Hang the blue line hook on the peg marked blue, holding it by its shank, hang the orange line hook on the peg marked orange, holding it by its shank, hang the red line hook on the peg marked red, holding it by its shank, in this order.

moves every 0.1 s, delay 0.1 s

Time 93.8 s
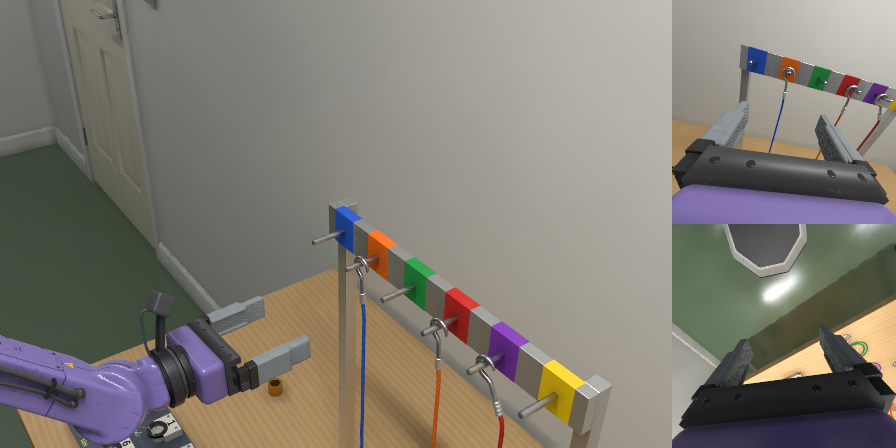C532 R432726321500600500482500598094e438634246 L487650438582500558558493419094e375604382

hold
L508499506500501500487
L517499512500501500460
L530498520
L540498526500501500471
L545497530
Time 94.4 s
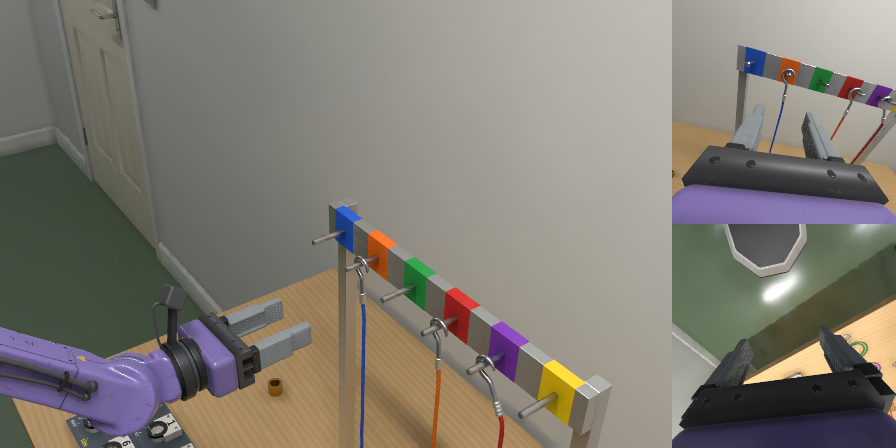C532 R432726321500600500482500598094e438634246 L493649442582500557557493418039e381609386

L545497530500501500496
L539498526
L533498522
L527499518
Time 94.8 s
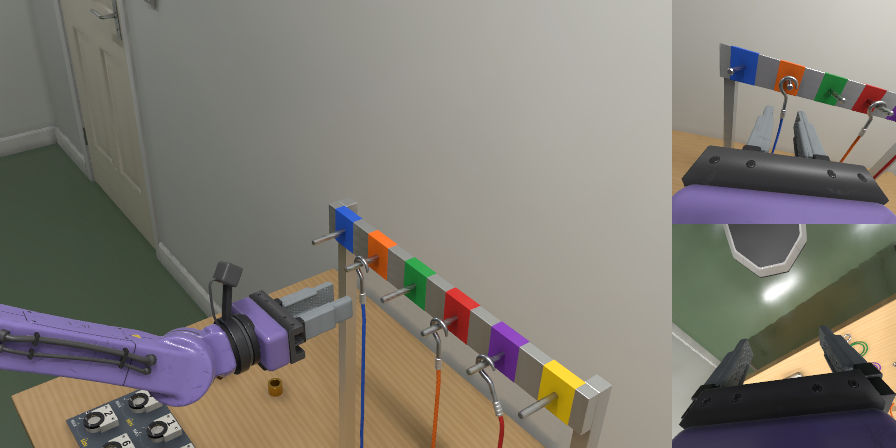C532 R432726321500600500482500598094e438634246 L507648451582500557556493418031e391617391

L522499514e515522513
L514499509501501500500e508515511
L507500505e503509508
hold
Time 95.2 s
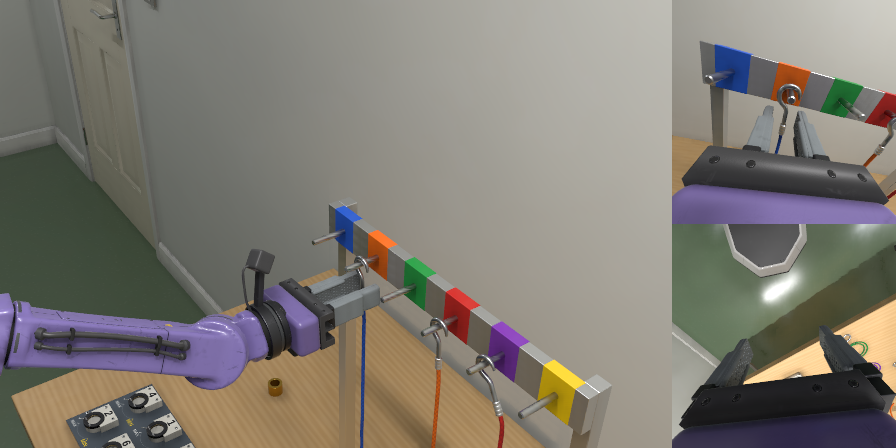C532 R432726321500600500482500598094e438634246 L514648456583500556556493418031e394623394

L500500500500500500469
hold
hold
hold
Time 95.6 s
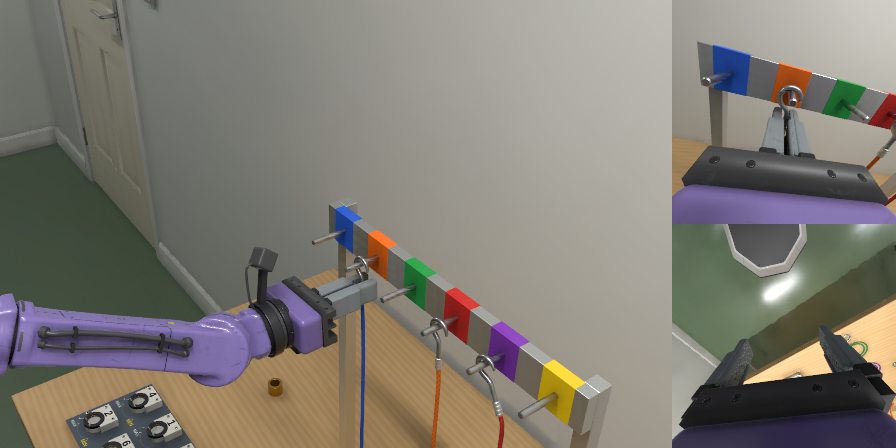C532 R432726321500600500482500598094e438634246 L514648456583500556556494417007e395623394

hold
hold
hold
hold
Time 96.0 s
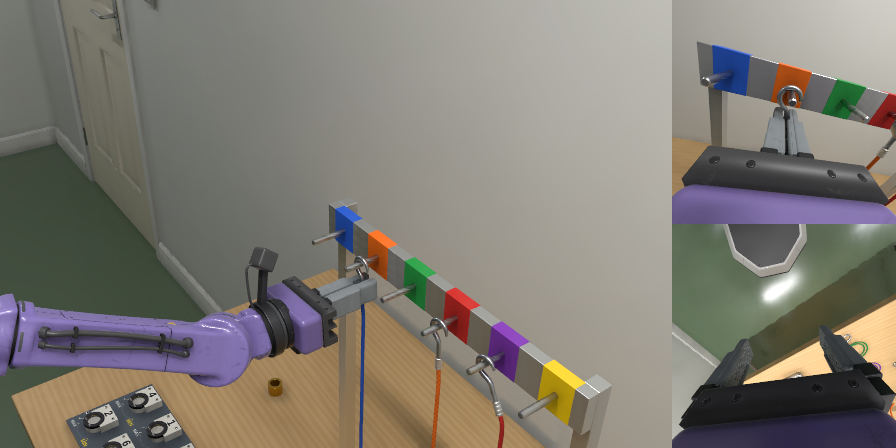C532 R432726321500600500482500598094e438634246 L514648456583500556556494417007e395623394

L499497499
L496495497
L488495492
L478497487
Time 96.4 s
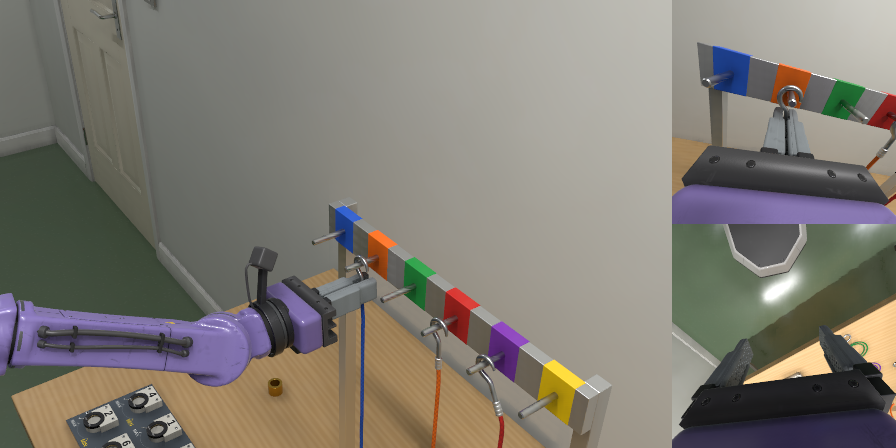C532 R432726321500600500482500598094e438634246 L514648456583500556556493417007e394623394

L468498491
L462499501
L463499519
L467500533e470501523
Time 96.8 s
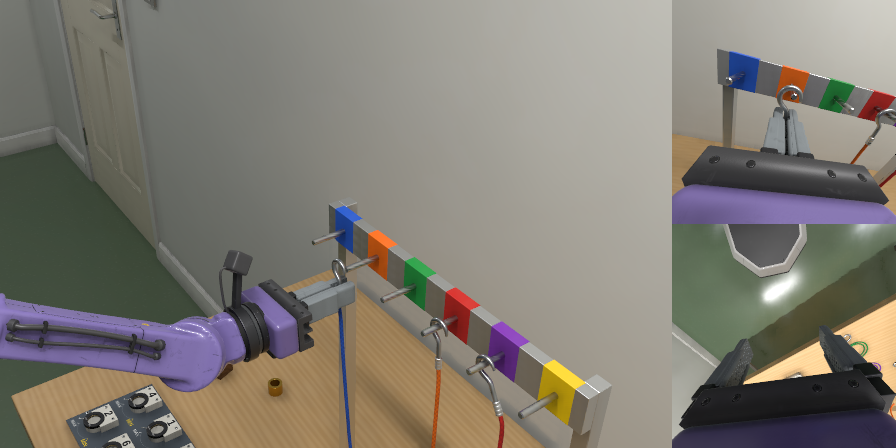C532 R432726321500600500482500598094e438634246 L505647453583500556556494417007e386617395

L474501536
L481501530
L488500518
hold
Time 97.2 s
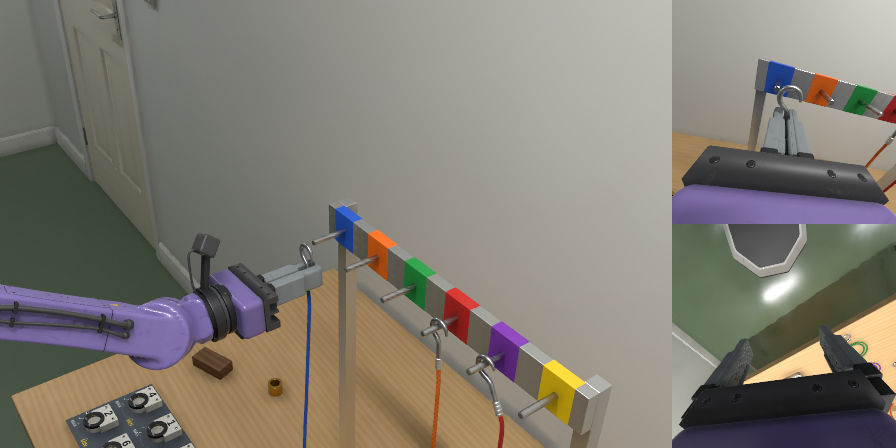C532 R432726321500600500482500598094e438634246 L495647464583500556556493417007e377618403

hold
hold
hold
L500500501
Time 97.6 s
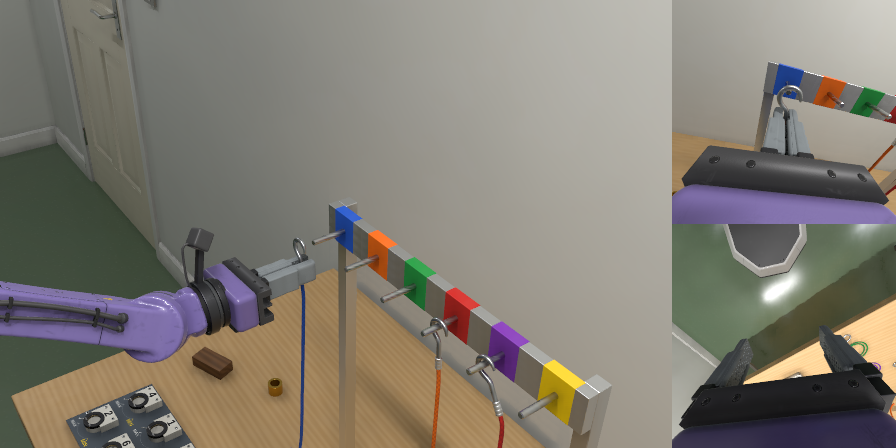C532 R432726321500600500482500598094e438634246 L494647465583500556556494417007e376619403

hold
hold
L506499503
L514499509
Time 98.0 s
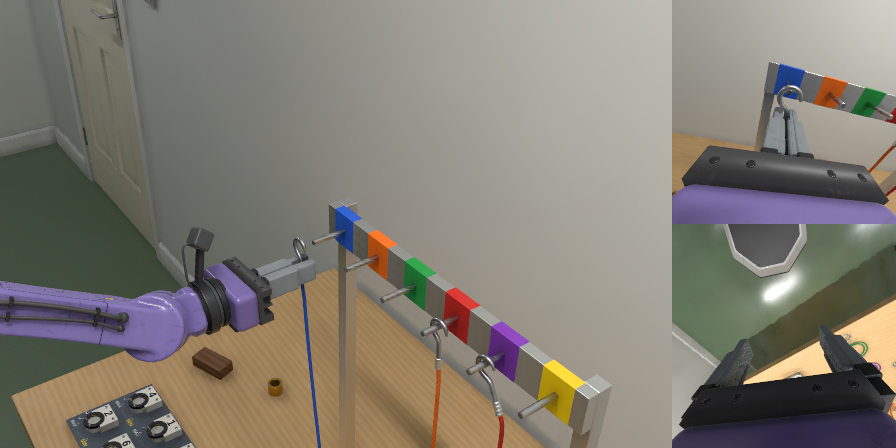C532 R432726321500600500482500598094e438634246 L494647466583500556556494417007e376619404

L522500515501500500500
L527500518
L524502516e521521507
L516504510e514517507
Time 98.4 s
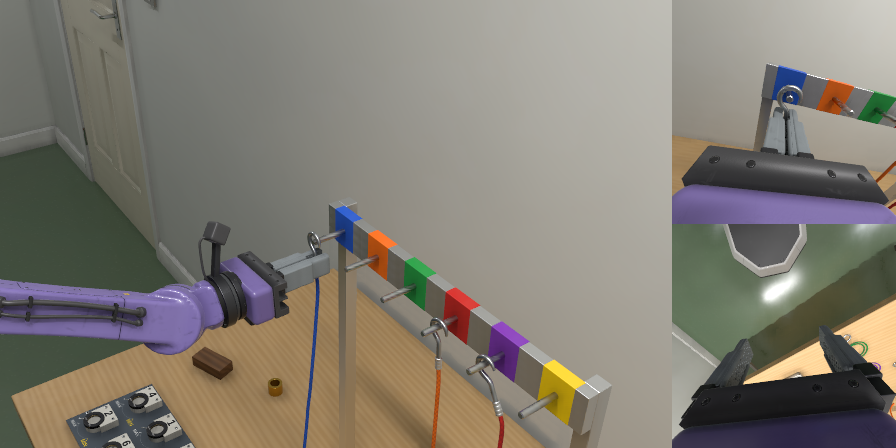C532 R432726321500600500482500598094e438634246 L501647470583500556556494417007e384625405

Le506510505
L501502501
hold
L500500500
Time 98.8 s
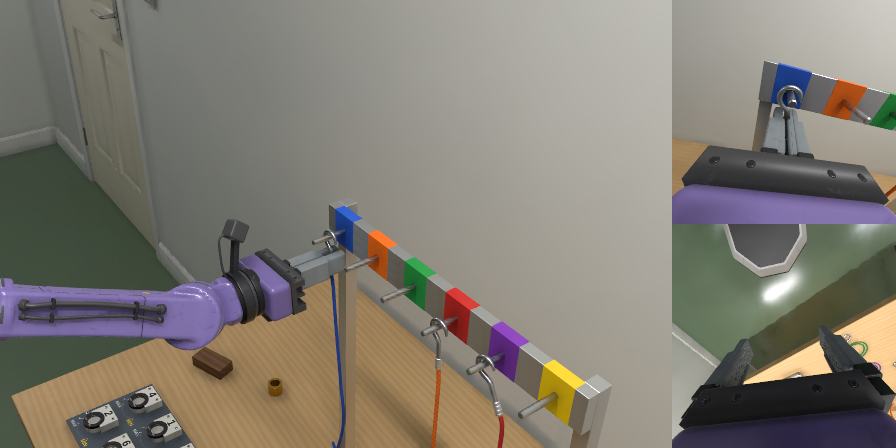C532 R432726321500600500482500598094e438634246 L504648472583500556556494417007e385627406

hold
hold
hold
hold
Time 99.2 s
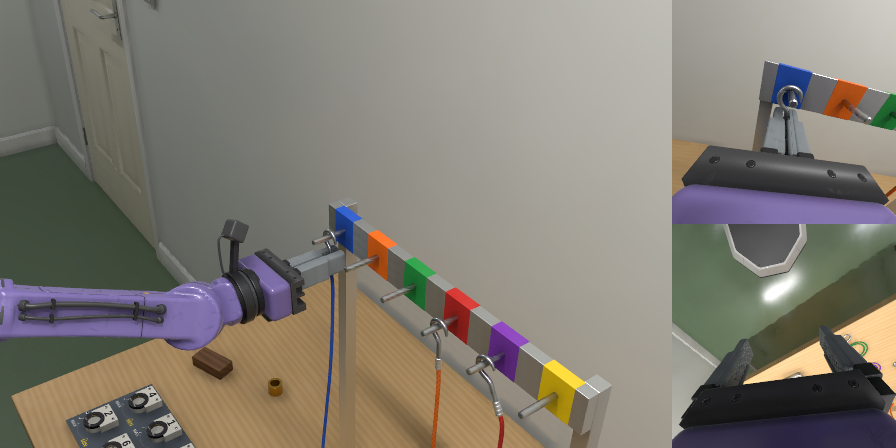C532 R432726321500600500482500598094e438634246 L504648472583500556556494417007e385627406

L500500500500500500525
hold
hold
hold
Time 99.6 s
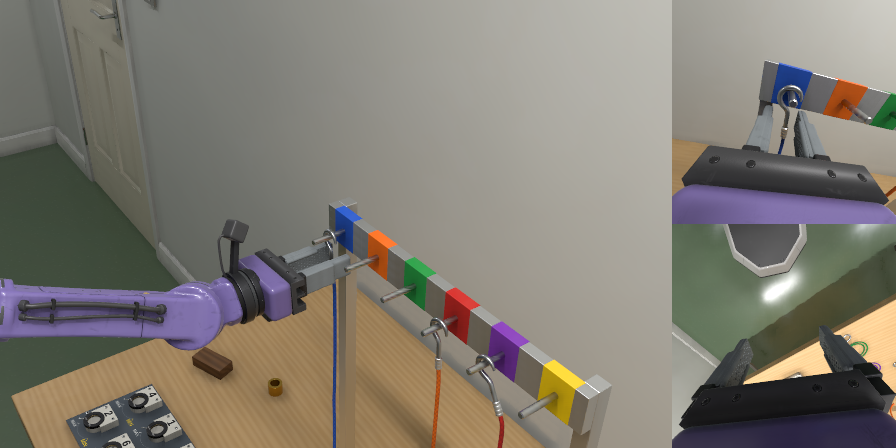C532 R432726321500600500482500598094e438634246 L504648472583500556556494417032e385627406

L497499498
L489499492
L479499484
L472500472
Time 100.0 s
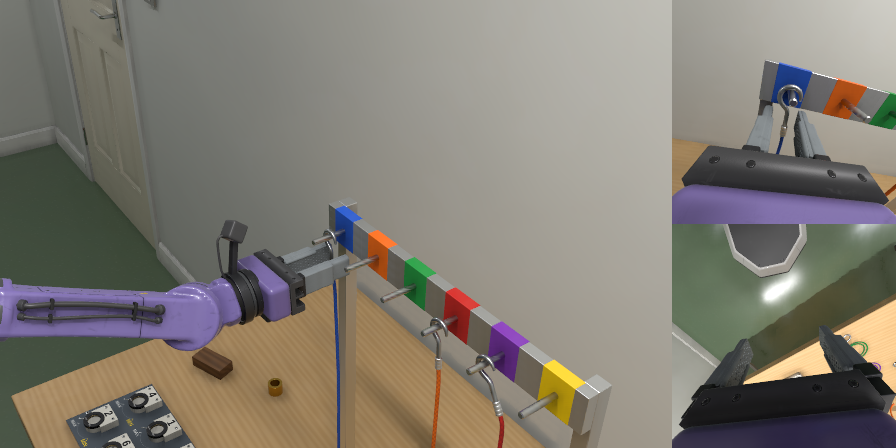C532 R432726321500600500482500598094e438634246 L502648471583500556556494417032e382625406

L474499460
L493499449
L514500442e515478466
L532501438499499500500e531483459
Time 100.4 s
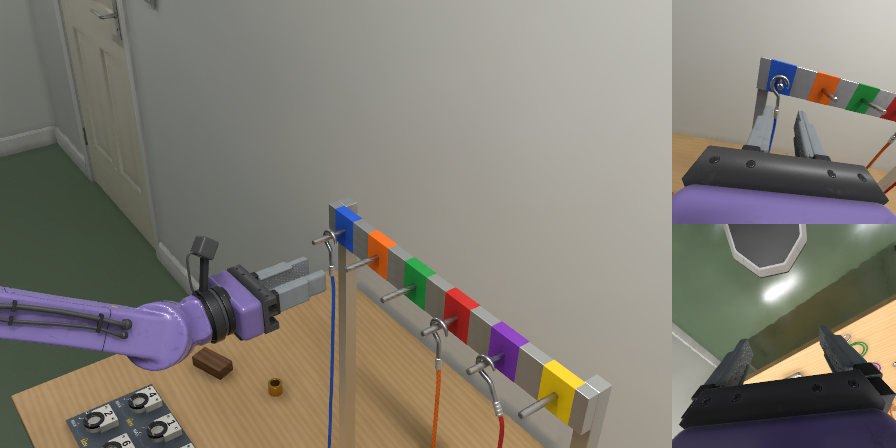C532 R432726321500600500482500598094e438634246 L496648461583499556556494417032e376619404

L539502436e538489456
L541501436e538494456
L540500436e536498456
L538500438e534502457
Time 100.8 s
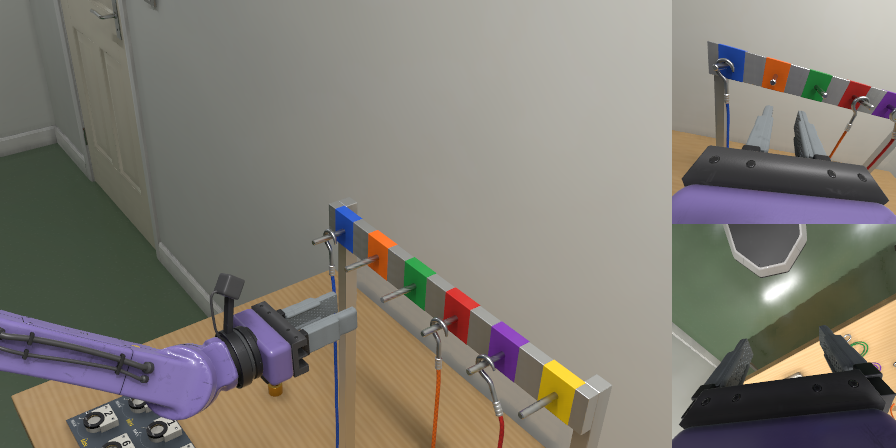C532 R432726321500600500482500598094e438634246 L509648438582500557557493418032e390614387

L536500441e531505460
L531501451499500500500e525507468
L523501463e518506476
L514501478
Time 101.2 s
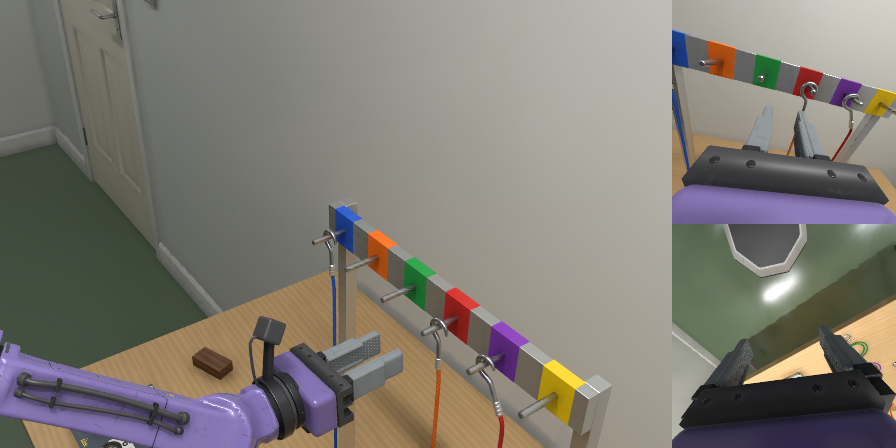C532 R432726321500600500482500598094e438634246 L520648420582500557557493418032e399616376

hold
hold
hold
hold
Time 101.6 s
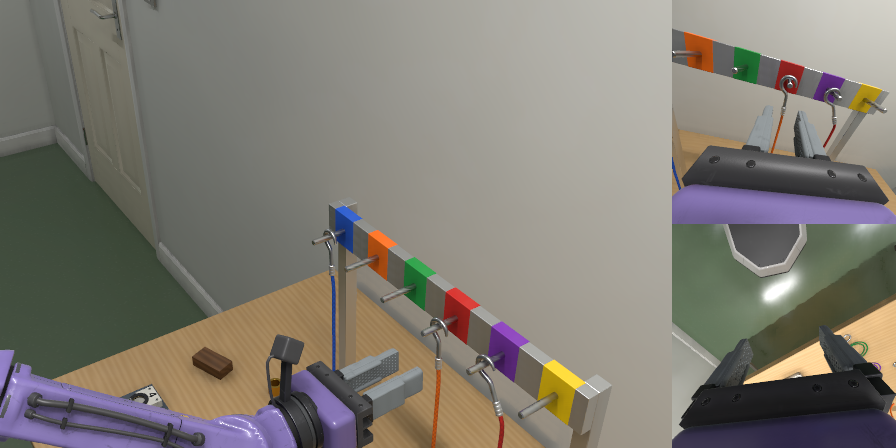C532 R432726321500600500482500598094e438634246 L523648417582500557557492418032e401617374

hold
hold
hold
hold
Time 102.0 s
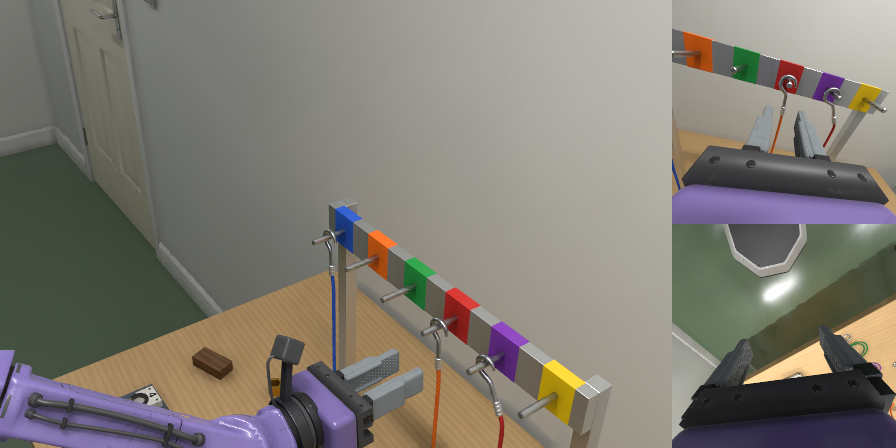C532 R432726321500600500482500598094e438634246 L523648417582500557557493418032e401617374

L508499505500501500500
L516499510
L524499515501501500500
L527501518
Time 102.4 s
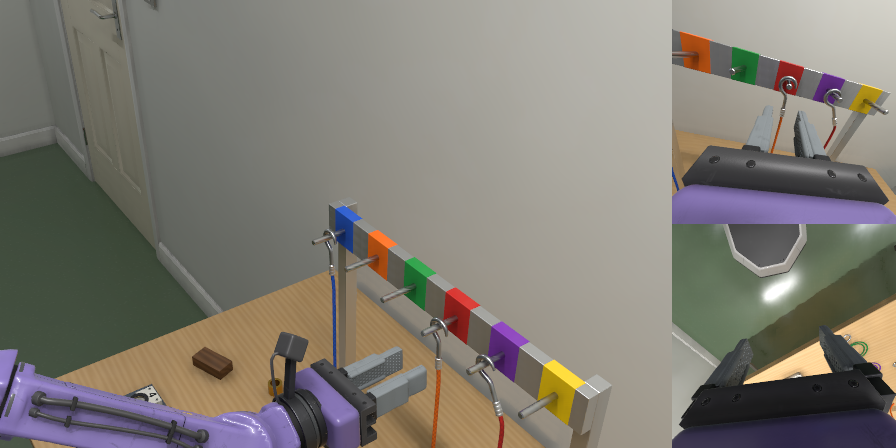C532 R432726321500600500482500598094e438634246 L526648418583500556556493418032e403620376

L527500517
L523500515
L515499509
hold
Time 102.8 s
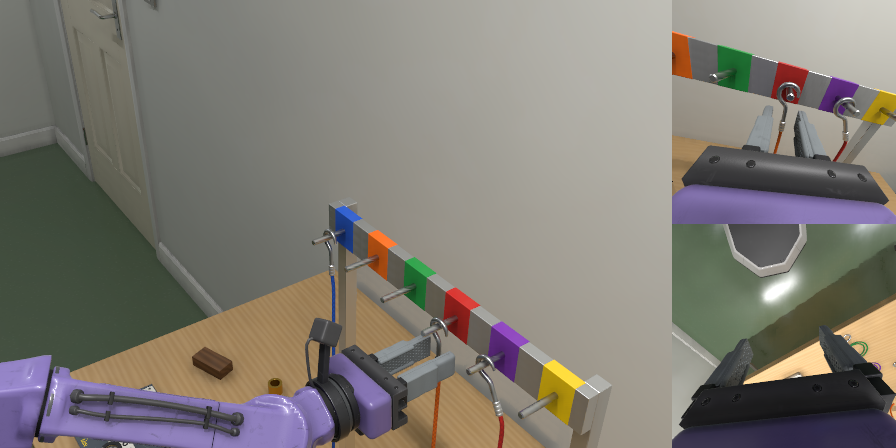C532 R432726321500600500482500598094e438634246 L534648424583500556556493417032e409628378

L502499501
L500500500500501500468
hold
hold
